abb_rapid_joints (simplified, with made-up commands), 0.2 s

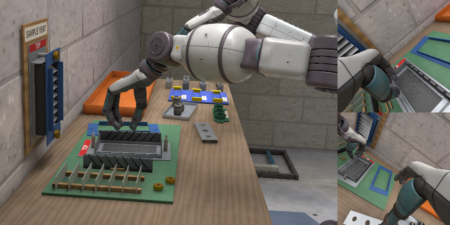R joints 146 34 -79 112 77 -96 75, 700 -17 259, 0 0 -100, 100 0 0, 119, tips 21 -14 152, 30 130 154, 6 130 155. L joints -29 133 67 90 88 -53 33, 897 238 102, 0 -1 -100, -97 23 0, 20, tips 21 -38 153, 30 -78 154, 6 -78 154. Torso joints 269. Base. Camera 757 1595 512, 1 -96 -26, -100 -3 5
T_ROB_R: MoveAbsJ [146.0,34.5,-78.8,111.5,76.9,-96.2,74.9], v10, fine, tool0;
T_ROB_R: g_MoveTo 119.0;
T_ROB_R: Set_thumb [21.3,-13.5,151.9];
T_ROB_R: Set_index [30.0,129.6,153.6];
T_ROB_R: Set_middle [5.7,130.3,154.5];
T_ROB_L: MoveAbsJ [-29.1,132.9,67.3,90.0,87.9,-52.6,32.7], v10, fine, tool0;
T_ROB_L: g_MoveTo 20.2;
T_ROB_L: Set_thumb [21.2,-37.7,153.2];
T_ROB_L: Set_index [29.6,-78.5,154.3];
T_ROB_L: Set_middle [6.2,-78.1,154.5];
Set_torso [268.9];
Set_base [0.0,0.0,0.0];

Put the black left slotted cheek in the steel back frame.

T_ROB_L: MoveAbsJ [-27.8,133.1,65.7,91.4,82.3,-55.6,45.1], v60, fine, tool0;
T_ROB_L: g_MoveTo 20.6;
T_ROB_L: Set_thumb [21.2,-37.3,153.2];
T_ROB_L: Set_index [29.5,-78.8,154.1];
T_ROB_L: Set_middle [6.2,-77.5,154.4];
